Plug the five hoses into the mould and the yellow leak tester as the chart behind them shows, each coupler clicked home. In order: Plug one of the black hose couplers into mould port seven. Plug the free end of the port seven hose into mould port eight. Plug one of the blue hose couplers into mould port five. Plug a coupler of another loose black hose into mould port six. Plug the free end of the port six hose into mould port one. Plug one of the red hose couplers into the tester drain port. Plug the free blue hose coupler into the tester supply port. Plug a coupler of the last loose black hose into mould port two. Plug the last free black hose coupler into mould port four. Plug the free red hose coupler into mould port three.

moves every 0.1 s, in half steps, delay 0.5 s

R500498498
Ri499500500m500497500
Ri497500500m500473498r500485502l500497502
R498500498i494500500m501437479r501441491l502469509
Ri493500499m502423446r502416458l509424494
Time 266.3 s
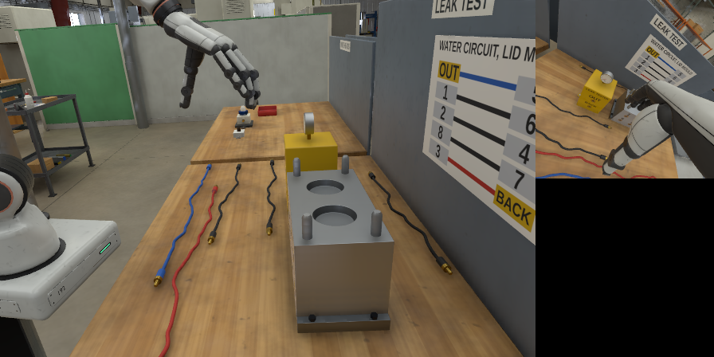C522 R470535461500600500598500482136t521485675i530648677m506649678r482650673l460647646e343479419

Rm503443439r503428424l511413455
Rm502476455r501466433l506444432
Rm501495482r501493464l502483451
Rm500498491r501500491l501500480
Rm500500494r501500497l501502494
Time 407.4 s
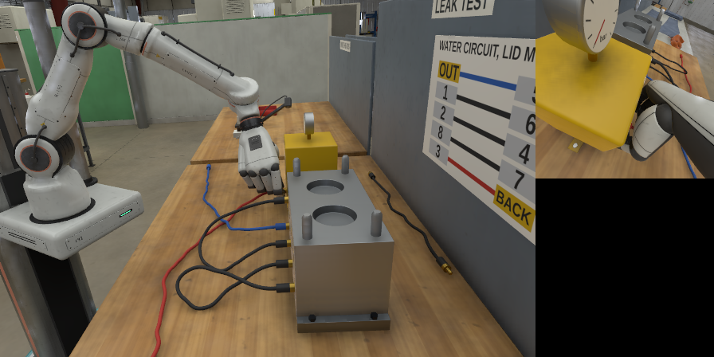C522 R505605480527595516500516401000t524551654i526580657m509564589r486562579l469560572e392491490

R487478501502500499500t500489501i499511499m500499508r500500505l500500504
R478456506t500492500m500498512r500498506l500498505
R460432508502496499500t501497500i500504500m500498510r500497509l501497508
R444416513502488499500m500500508r500497507
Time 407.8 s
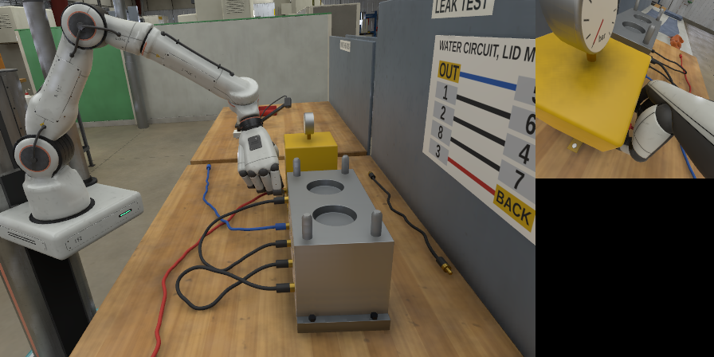C522 R504605479526595516500516401003t524549654i526582657m509564589r486562579l469560572e392491490

R431414532504470500500i500499500m500500505r500500504l501500504
R424426554509452500500t500501500r500500503l501500502
R421440571510438498500m500500502l501500502
R422456579511432495500
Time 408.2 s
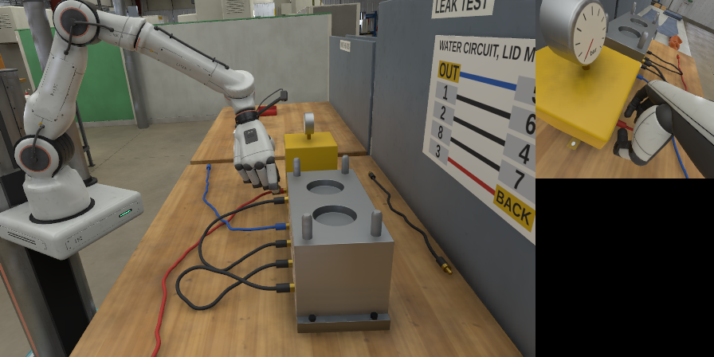C522 R500596481527595517501517402016t524540655i525592656m509561600r486559586l469557578e384487490

R425468589511428495500r500499502l500499502
R429476589510430493500
R434484591508430489500
R437488587510434489500l501500500
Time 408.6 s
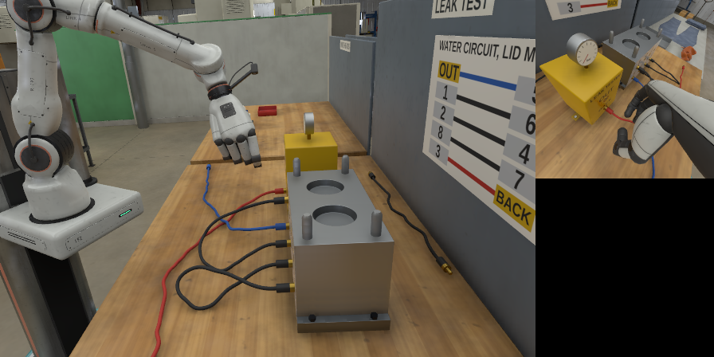C522 R484580492521593529533521408014t524541654i525592656m509561605r486558592l470556583e359479486

R439494586508438489500
R444498582507442488500
R448502578507446488500
R451506574507450488500
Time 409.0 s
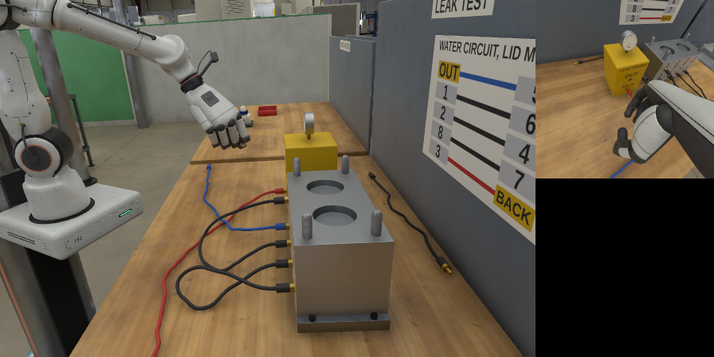C522 R467575512507591542576522439014t524541654i525592656m509561605r486557594l469555585e338478483

R456514567507456488500
R458522562507458488500
R464528555506462489500
R470534549506468490500
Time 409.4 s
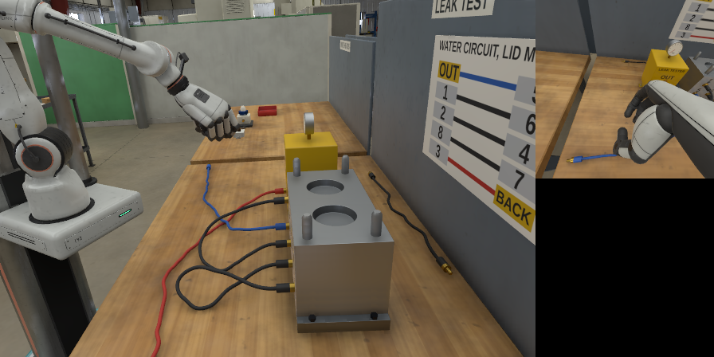C522 R456574529497589545595516474014t524541654i525592656m509561605r486557594l470555585e331479481

R474546543507474492500
R479554534506478495500
R486566527505486496500
R493574519504494498500
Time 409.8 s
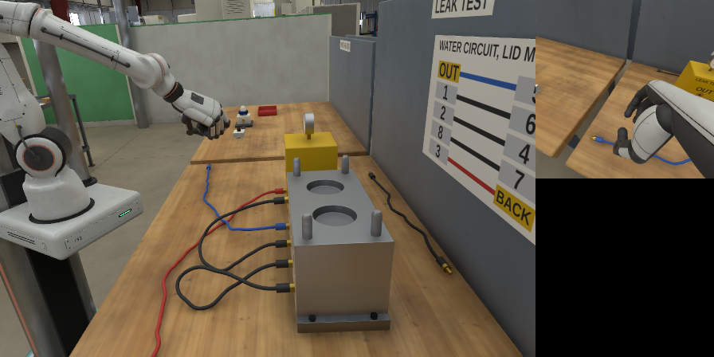C522 R446578544490588546599507508014t524541654i525592656m509561605r486557594l470555585e329479479

R495572509
R497566504
R497548504
R499532503
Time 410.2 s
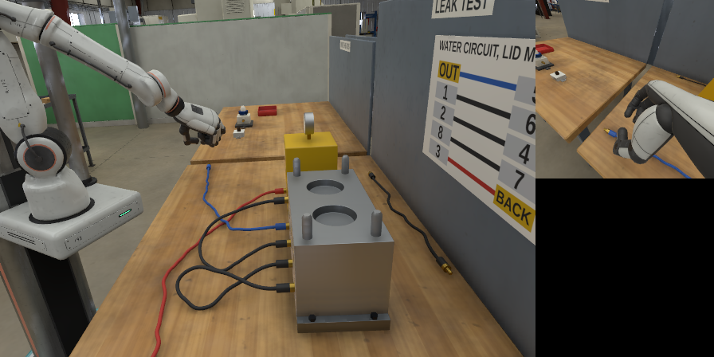C522 R441590554487588546596500528014t524541654i525592656m509561605r486557594l470555585e338478482

R500514500
hold
hold
hold
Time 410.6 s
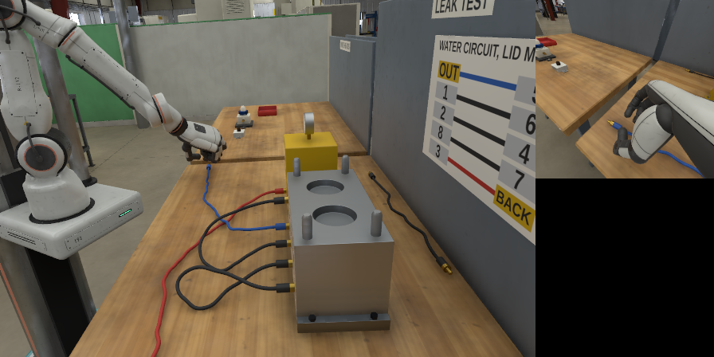C522 R440603555486587547596500528014t524541654i525592656m509561605r486557594l470555585e348478485

hold
hold
hold
R499500498
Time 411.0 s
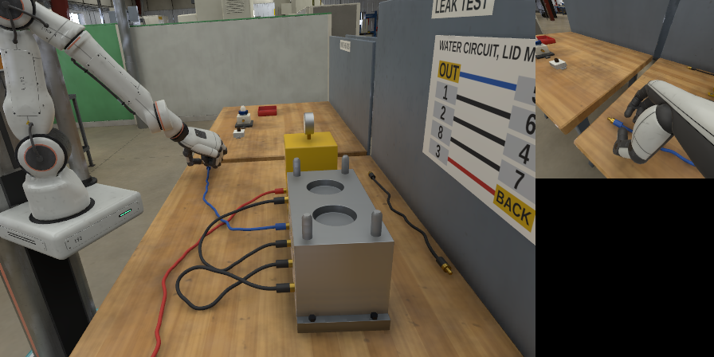C522 R440606556487587547596500528014t524541654i525592656m509561605r486557594l470555585e352478487

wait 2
R499498498
R500500500
R505510511
R509520520500502500500
R508528521
R502528514
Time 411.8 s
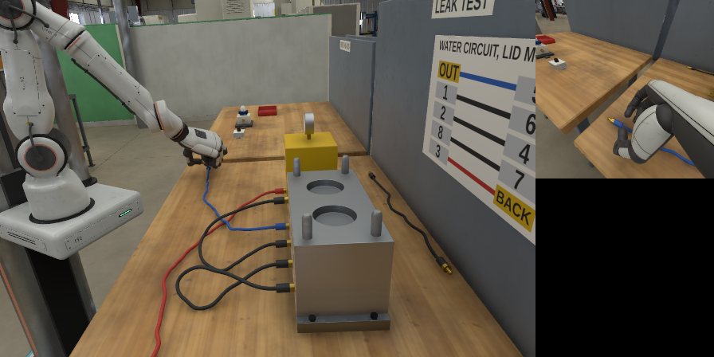C522 R440606556487587547596500528014t524541654i525592656m509561605r486557594l470555585e352478487

R498522505
R498514501
R499506498
hold
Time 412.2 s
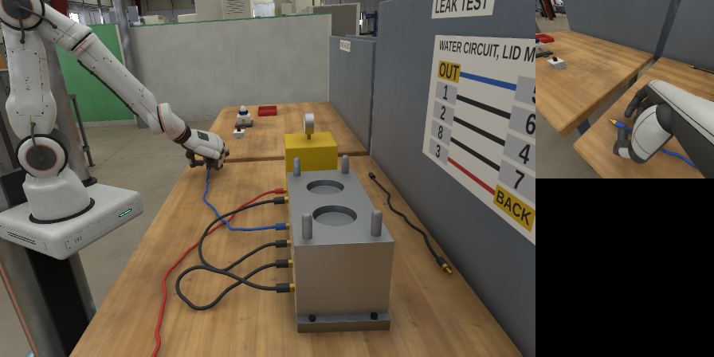C522 R442611560487587547596500527014t524541654i525592656m509561605r486557594l470555585e358479490

hold
Rt500502501i500498501
Rt500505500i500496500
hold
